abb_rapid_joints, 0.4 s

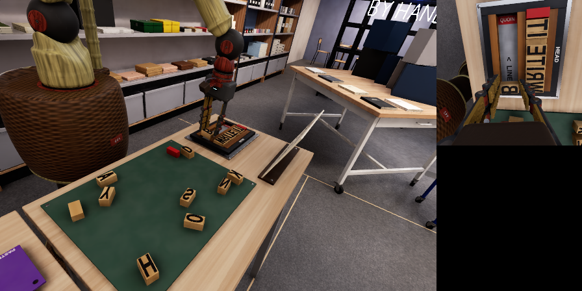R joints -9 16 36 92 5 42 -69, 540 95 51, -11 4 -99, 95 -27 -12, 41. Torso joints 255. Base. Camera 745 -567 411, -21 82 -53, 94 32 12
MoveAbsJ [-8.9,16.4,35.6,92.0,4.5,41.8,-68.6], vmax, fine, tool0;
g_MoveTo 41.0;
Set_torso [254.6];
Set_base [0.0,0.0,0.0];

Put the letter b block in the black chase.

MoveAbsJ [-10.0,13.5,37.7,95.2,1.3,34.6,-65.0], vmax, fine, tool0;
g_MoveTo 37.3;
Set_base [-0.1,0.0,0.0];
